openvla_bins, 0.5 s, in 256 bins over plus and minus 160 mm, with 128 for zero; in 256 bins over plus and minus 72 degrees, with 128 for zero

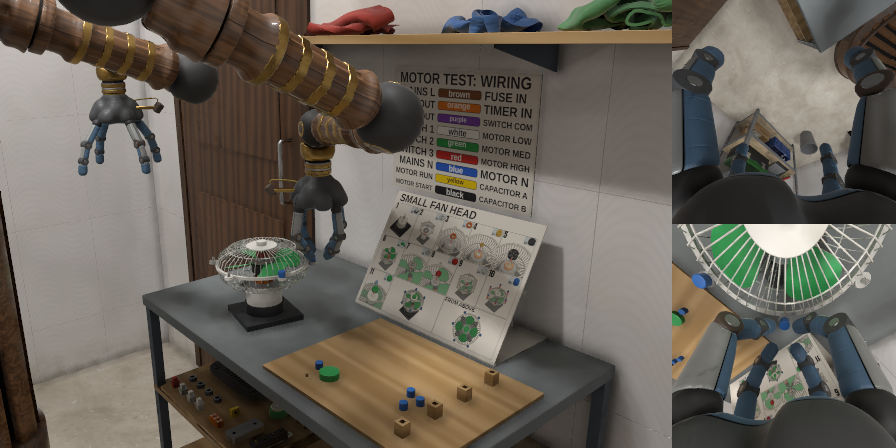R -37 60 1444, 1 96 29, 73 -21 65, 36, tips 0 -29 178, 30 1 178, 0 26 177, -26 0 177. L -569 -163 1662, 1 96 28, 77 17 -62, 195, tips 0 110 179, 110 0 179, 0 -110 179, -110 0 179. Base. Camera 634, -1 -96 -28

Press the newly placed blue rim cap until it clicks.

131 121 144 128 128 128 53 128 128 128 128 128 128 128 128 128 127 128 129 128 128 129 128 128 128 255 128 128 128 128 128 128 128 128 128 128 128 128 128 128 128
